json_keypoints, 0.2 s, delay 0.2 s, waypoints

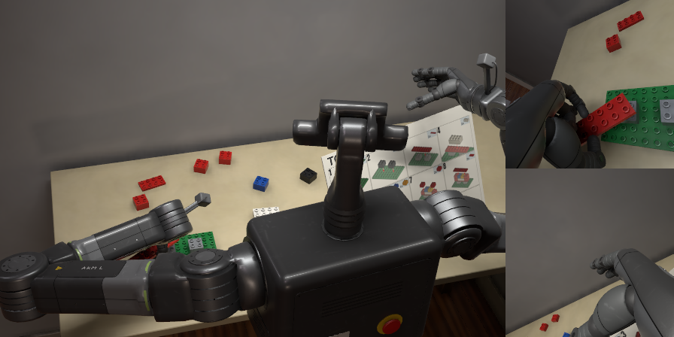R 370 -335 383, 51 74 -43, 82 -57 -1, 96, tips 15 -12 123, 21 106 124, 4 106 125, -13 107 122, -28 104 102. L 380 251 58, 1 -4 -100, -90 -43 1, 16, tips 18 -25 107, 17 -68 107, 6 -45 62, -10 -43 55, -22 -42 50. Base. Camera -701 433 1297, 69 -26 -67, -33 -94 3
{"right": {"points": [308.2, -424.3, 435.3, 322.1, -302.1, 383.8, 417.4, -368.3, 383.1], "thumb": [14.9, -12.0, 123.1], "index": [21.1, 105.6, 124.2], "middle": [3.9, 106.3, 125.3], "ring": [-12.5, 106.7, 121.6], "little": [-28.2, 104.4, 102.2]}, "left": {"points": [378.9, 256.4, 177.9, 363.9, 243.6, 58.2, 396.2, 259.0, 57.9], "thumb": [17.6, -25.3, 106.6], "index": [17.2, -67.5, 107.5], "middle": [6.1, -44.6, 62.4], "ring": [-10.2, -43.3, 55.4], "little": [-22.1, -42.1, 50.5]}, "base": [0.0, 0.0, 0.000]}

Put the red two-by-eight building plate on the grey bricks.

{"right": {"points": [307.8, -424.5, 435.4, 321.9, -302.4, 383.8, 417.0, -368.7, 383.2]}, "left": {"points": [393.0, 227.3, 179.3, 383.3, 218.4, 59.6, 403.9, 220.8, 59.5], "thumb": [17.9, -31.7, 104.0], "index": [18.3, -60.4, 104.9], "middle": [6.1, -44.6, 62.3], "ring": [-10.4, -42.7, 55.6], "little": [-21.1, -40.7, 51.4]}, "base": [-0.2, 0.2, 0.000]}
